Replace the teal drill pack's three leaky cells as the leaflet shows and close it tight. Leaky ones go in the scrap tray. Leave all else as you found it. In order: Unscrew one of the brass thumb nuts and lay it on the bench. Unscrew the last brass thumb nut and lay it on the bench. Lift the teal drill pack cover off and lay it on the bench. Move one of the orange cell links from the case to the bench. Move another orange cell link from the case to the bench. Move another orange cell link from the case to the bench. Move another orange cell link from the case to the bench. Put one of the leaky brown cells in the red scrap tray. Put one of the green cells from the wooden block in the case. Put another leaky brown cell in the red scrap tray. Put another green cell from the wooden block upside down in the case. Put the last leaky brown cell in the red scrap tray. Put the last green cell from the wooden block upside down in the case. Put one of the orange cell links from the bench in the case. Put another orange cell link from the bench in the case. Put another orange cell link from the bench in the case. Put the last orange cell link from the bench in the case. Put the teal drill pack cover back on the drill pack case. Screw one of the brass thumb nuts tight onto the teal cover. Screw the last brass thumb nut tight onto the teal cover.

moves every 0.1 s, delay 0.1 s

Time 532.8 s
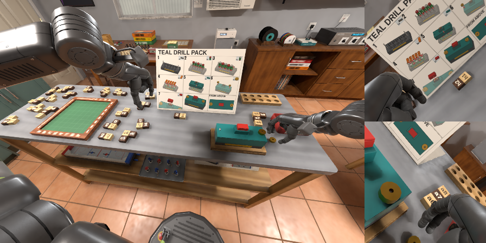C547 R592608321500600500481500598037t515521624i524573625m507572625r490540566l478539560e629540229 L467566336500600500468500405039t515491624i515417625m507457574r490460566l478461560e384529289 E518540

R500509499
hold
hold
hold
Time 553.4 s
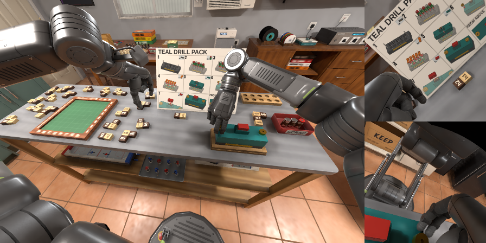C547 R535594324500600500451500413024t515527624i524566625m506565626r490540566l479539560e583551283 L467566335500600500468500405039t515491624i515417625m507457574r490460566l478461560e384529289 E518540

R500499499500504500500t500504500i500495500m500494500
R500499498500509500500t500499500i499500500m500494500
R501499499500516500500t501505499i499498499m500497498
R501500499500530500500t501513497i499495498m500496497r500500497l500500497e526501487
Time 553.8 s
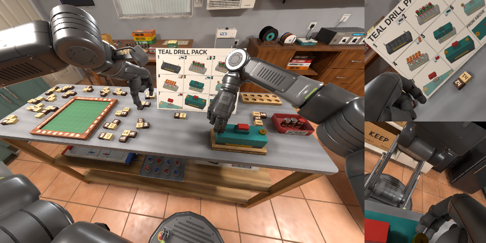C547 R534594324500600500446500416019t515528625i524563626m506561626r490540566l479539560e584551283 L467566335500600500468500405039t515491624i515416625m507457574r490460566l478461560e384529289 E518540

R501500499500543500500t502517495i499493498m500495496l501500497
R502499498501551501500t502517495i499492498m500493497r500500497e545498474
R501499498501553501500t503516495r500500497l501501498
R501499498501553501500m499493497l501500498e541491469
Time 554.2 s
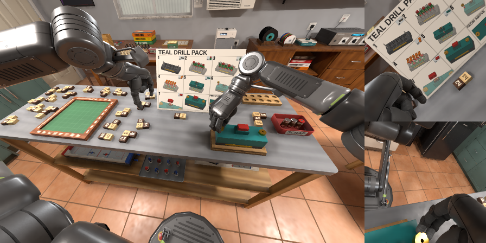C547 R535594325501600500409501458016t513530624i524562625m507561625r490540562l479539557e600551274 L467566336500600500468500405039t515491624i515416625m507457574r490460566l478461560e384529289 E518540

R501499498500553501500r500500497l500500498
R501499498500554500500t504515495r500500497l500500498
R500499498500553500500e521472474
R500499498501549501500r499501498l500501498e512463478
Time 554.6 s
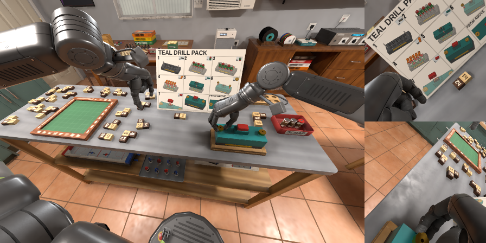C547 R535594325501600500403501526016t514530624i524562625m506561625r491540559l479540554e611545263 L467566336500600500468500405039t515491624i515417625m507457574r490460566l478461560e384529289 E518540

R500499498501545501500
R500499498501542500500e496458488
R500499498500542500500t504515496r500501499l500501499
R500499498500542500500e488476501
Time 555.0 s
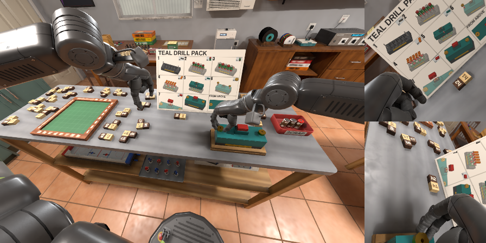C547 R535594325500600500429500570016t514530624i524562625m506561625r490541558l478541552e612534259 L467566336500600500468500405039t515491624i515417625m507457574r490460566l478461560e384529289 E518540

R500499498500545500500e487491509
R500499499501549499500r500501499l500500499
R500499499501552499500
R500499499501553499500
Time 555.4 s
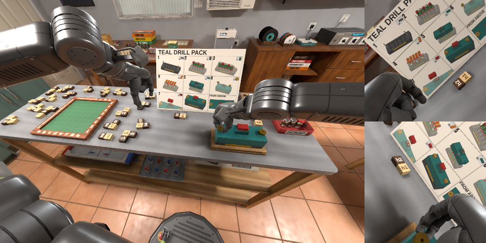C547 R535594325499600500487500599016t514530624i524562625m506561625r490542556l478541551e604526263 L467566336500600500468500405039t515491624i515416625m507457574r490460566l478461560e384529289 E518540

R500499499500553499500e457487526
R500499500500553499500
R500499500500554499500e452490524
R500498500500554499500
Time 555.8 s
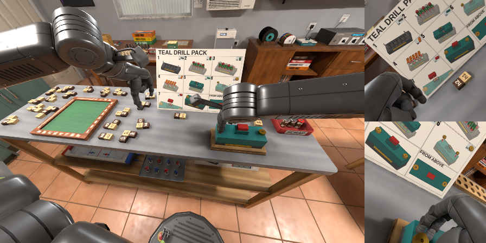C547 R535594325499600500545501590016t514530624i524562625m506561625r490542556l478541551e593523270 L467566336500600500468500405039t515491624i515417625m507457574r490460566l478461560e384529290 E518540

R500499499500554499500e452497520
R500499499500554499500e456500517
R500498499500553499500 L501499499
R500499500500553499500t505516495i498492497m500494498r500501500
